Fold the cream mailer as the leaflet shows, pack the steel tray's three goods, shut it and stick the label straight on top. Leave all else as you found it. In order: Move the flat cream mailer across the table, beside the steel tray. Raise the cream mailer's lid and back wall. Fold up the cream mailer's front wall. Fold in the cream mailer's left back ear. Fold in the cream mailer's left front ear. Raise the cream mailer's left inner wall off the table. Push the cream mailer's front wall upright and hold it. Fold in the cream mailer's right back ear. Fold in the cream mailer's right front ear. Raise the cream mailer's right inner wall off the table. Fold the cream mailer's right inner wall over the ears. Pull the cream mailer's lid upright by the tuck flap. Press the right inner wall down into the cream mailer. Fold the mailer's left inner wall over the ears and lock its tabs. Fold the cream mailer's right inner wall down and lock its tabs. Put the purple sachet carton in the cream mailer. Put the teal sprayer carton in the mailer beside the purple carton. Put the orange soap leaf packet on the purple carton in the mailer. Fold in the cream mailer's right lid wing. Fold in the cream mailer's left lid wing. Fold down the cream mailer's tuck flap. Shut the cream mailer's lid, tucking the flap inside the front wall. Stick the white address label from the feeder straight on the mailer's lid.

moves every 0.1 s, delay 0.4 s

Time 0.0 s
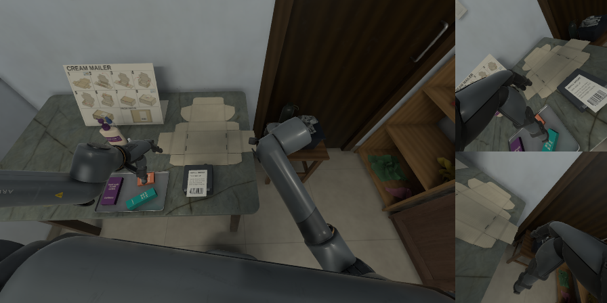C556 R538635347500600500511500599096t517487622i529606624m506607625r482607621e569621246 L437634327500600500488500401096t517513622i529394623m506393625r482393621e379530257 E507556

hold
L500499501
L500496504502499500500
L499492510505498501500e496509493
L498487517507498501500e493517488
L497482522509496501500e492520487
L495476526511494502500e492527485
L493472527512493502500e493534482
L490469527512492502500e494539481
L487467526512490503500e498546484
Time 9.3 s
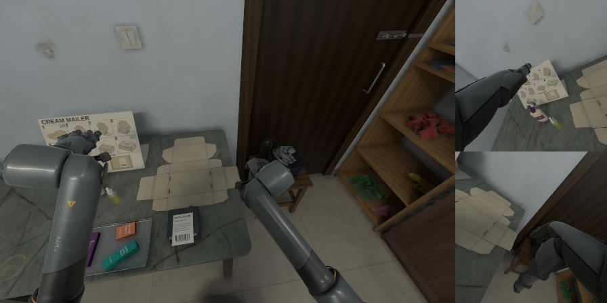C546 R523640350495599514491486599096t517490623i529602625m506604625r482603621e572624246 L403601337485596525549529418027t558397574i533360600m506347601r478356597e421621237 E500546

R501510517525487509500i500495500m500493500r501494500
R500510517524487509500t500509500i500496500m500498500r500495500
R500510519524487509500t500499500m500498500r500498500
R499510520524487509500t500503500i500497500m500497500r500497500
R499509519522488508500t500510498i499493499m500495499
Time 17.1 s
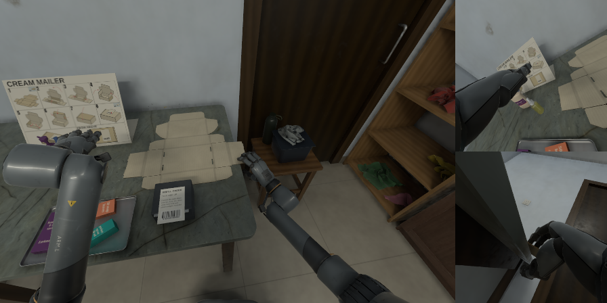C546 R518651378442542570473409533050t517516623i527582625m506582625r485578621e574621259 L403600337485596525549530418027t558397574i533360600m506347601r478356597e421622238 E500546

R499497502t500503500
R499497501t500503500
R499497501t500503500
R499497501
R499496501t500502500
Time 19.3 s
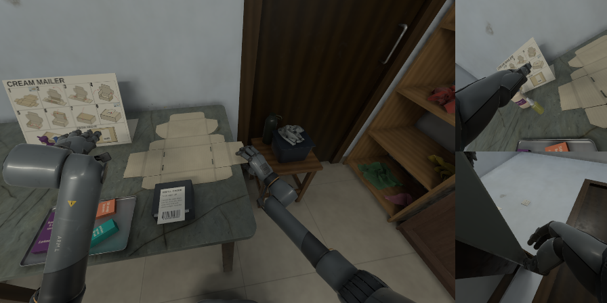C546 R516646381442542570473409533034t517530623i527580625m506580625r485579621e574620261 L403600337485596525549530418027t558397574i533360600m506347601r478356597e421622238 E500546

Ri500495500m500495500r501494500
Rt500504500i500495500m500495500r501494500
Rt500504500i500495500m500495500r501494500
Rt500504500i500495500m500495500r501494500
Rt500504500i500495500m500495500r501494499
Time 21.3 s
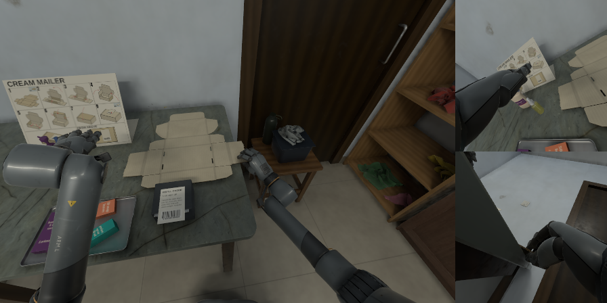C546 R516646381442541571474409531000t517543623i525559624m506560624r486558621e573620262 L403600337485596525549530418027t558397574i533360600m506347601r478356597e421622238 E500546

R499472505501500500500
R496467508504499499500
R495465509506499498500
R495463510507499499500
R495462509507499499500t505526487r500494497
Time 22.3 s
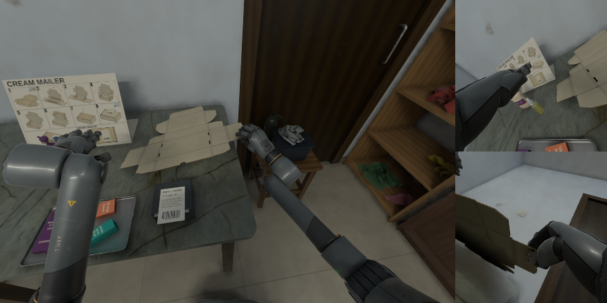C546 R513615388442534574470407519000t517544622i525558624m506558624r487556621e579617267 L403600337485596525549530418027t558397574i533360600m506347601r478356597e421622238 E500546

R493460502501499494500
R493459502501499494500
R495468501501499496500
R498486500
hold
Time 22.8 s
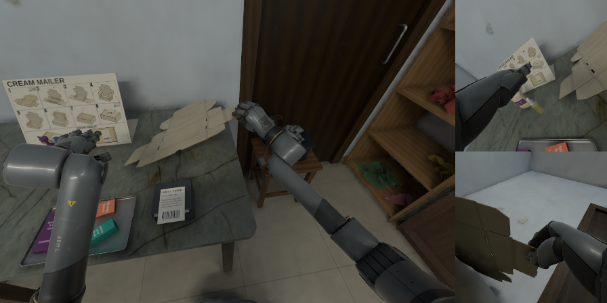C546 R509595390444536574461409515000t517545622i525558624m506558624r487556620e584611273 L403600337485596525549530418027t558397574i533360600m506347601r478356597e421622238 E500546

Rt504524488i498481492
hold
R497490502500500497500
R492471505498500493500
R488457507497500490500
R488454506496500489500
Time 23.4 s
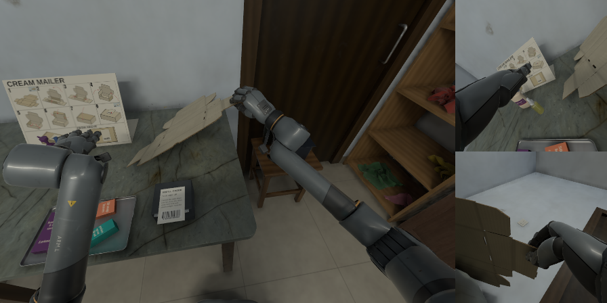C546 R508584390445539574456411514000t517545622i525559625m506558624r487556620e590605279 L403600337485596525549530418027t558397574i533360600m506347601r478356597e421622238 E500546

R492455505496500490500
R496455503497500492500
R500454500498500494500
R504453498
R506455497499500498500
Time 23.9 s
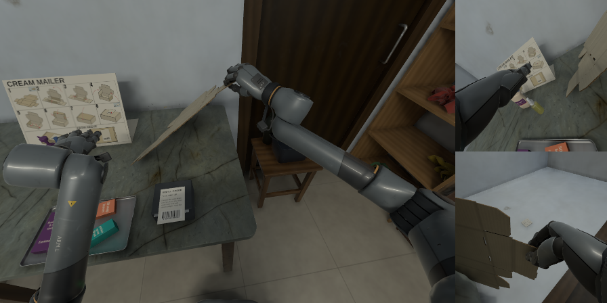C546 R503566393452550572443420517000t517545622i525559625m506558624r487556620e598586290 L403600337485596525549530418027t558397574i533360600m506347601r478356597e421622238 E500546

R506455496499500498500
R507456495499500498500
R509460493t504523490i498480491
R514465491500500499500
R519472489
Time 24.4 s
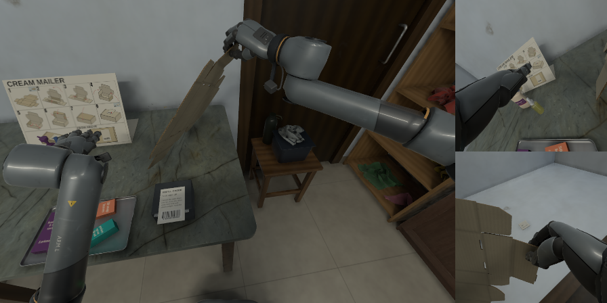C546 R504541393456556571437425520000t517545622i525559625m506558624r487556620e604553296 L403600337485596525549530418027t558397574i533360600m506347601r478356597e421622238 E500546

R522478487
R524481485
R519487488
R508494494
hold
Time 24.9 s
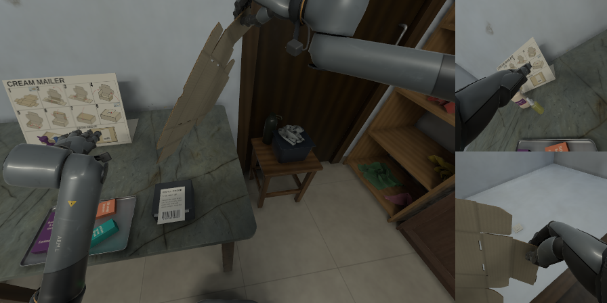C546 R513521387457557571435426520000t517545622i525559625m506558624r487556620e610528286 L403600337485596525549530418027t558397574i533360600m506347601r478356597e421622238 E500546

hold
hold
hold
hold
R500499499
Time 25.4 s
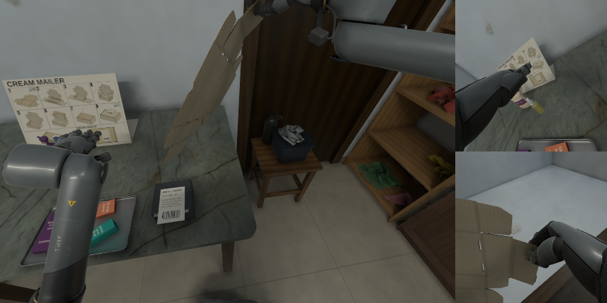C546 R518517384457557571435427520000t517545622i525559625m506558624r487556620e612524281 L403600337485596525549530418027t558397574i533360600m506347601r478356597e421622238 E500546

hold
hold
hold
B498500496
Rt503522489i498479490m500491495 B496500488
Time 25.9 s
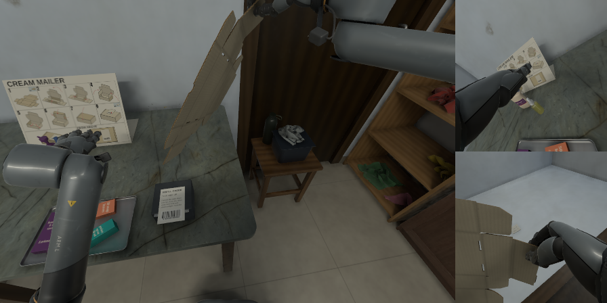C546 R518517384457557571435427520000t517545622i525559625m506558624r487556620e612524281 L403600337485596525549530418027t558397574i533360600m506347601r478356597e421622238 E500546

B493500478
R502498498 B490500468
R503499498 B486501460
L501499499 B484501453
R501499499t503521490 L501499500 B481501447
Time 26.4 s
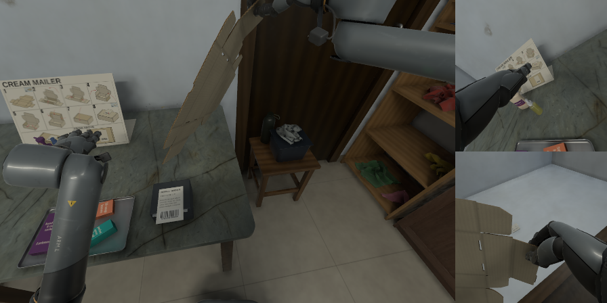C546 R518517384457557570435427520000t517545622i525559625m506558624r487556620e612524282 L403601337485596525549529418027t558397574i533360600m506347601r478356597e421622237 E500546

B479501442
R500499499 B478501436
B476502430
R501499499 B474502426
L501499499 B473502424
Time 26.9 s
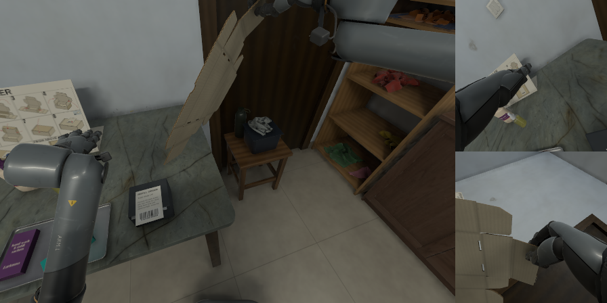C546 R519517384457557571435427520000t517545622i525559625m506558624r487556620e611524284 L403600337485596525549529418027t558397574i533360600m506347601r478356597e420622237 E500546

R500499498 B472502423
B472502420
B472502420
L500500500 B472502420
B473502422
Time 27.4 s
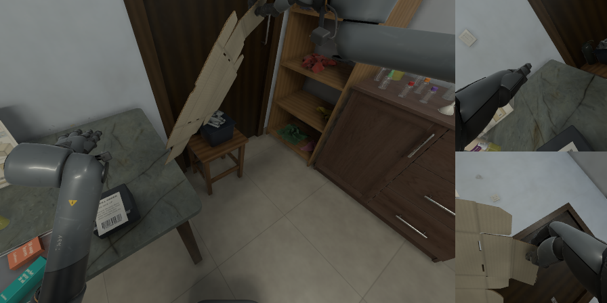C546 R519517384457557571435426520000t517545622i525559625m506558624r487556620e610524285 L403600337485596525549530418027t558397574i533360600m506347601r478356597e420622237 E500546

B473502424
B474502427
B476502431
B478502437
R499500501 B479502443
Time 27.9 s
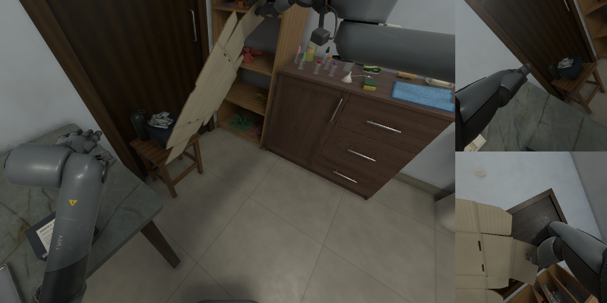C546 R519517384457557571435426520000t517545622i525559625m506558624r487556620e610524285 L403600337485596525549530418027t558397574i533360600m506347601r478356597e420622237 E500546

Rt503520490i498478489 B482501451
R498499500 L499500499 B485501457
B487501464
R499500501 L499501500 B490501471
B493501480
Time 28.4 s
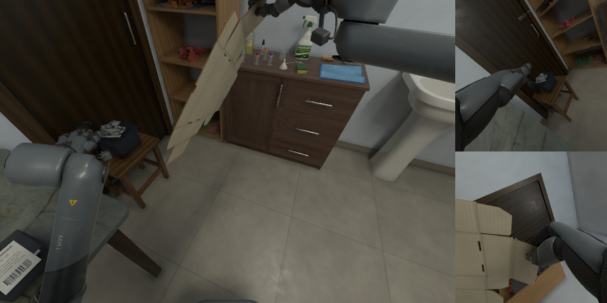C546 R519517384457557571435426520000t517545622i525559625m506558624r487556620e611524284 L403600337485596525549530418027t558397574i533360600m506347601r478356597e420622238 E500546

B496501489
R498500501 L498501500
R498500501 B495501499
B488501500
R501498497500500500500 B480501500
